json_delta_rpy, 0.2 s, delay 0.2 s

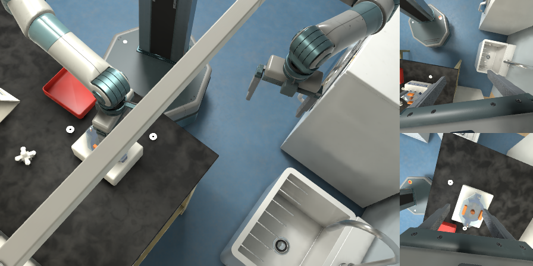R 663 101 171, 0 0 -100, 99 -14 0, 100. L 504 488 335, 0 0 -100, 0 100 0, 128. Camera 1070 331 1282, -40 0 -92, -30 94 13

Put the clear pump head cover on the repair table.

{"right": {"position": {"x": 0.9, "y": -1.0, "z": -1.4}, "rotation": {"roll": 0.0, "pitch": 0.1, "yaw": -0.2}}, "left": {"position": {"x": -0.2, "y": 0.3, "z": 0.0}}}
